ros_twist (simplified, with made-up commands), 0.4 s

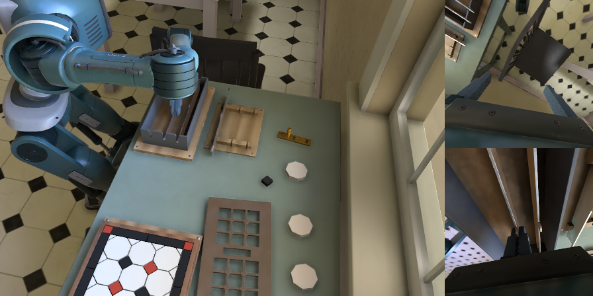R 327 -148 850, -11 -32 -94, 95 -32 0, 3. L 515 195 1063, 0 0 -100, 0 100 0, 110. Base. Camera 318 -991 1658, 12 64 -76, 99 -13 4

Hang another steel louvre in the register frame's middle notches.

right_twist: {linear: {x: -0.001, y: 0.000, z: -0.002}, angular: {x: 0.00, y: 0.01, z: -0.01}}
right_gripper: {position: 0.014}
left_twist: {linear: {x: 0.000, y: 0.000, z: 0.000}, angular: {x: 0.00, y: 0.00, z: 0.00}}
left_gripper: {position: 0.110}
cmd_vel: {linear: {x: 0.000, y: 0.000}, angular: {z: 0.000}}
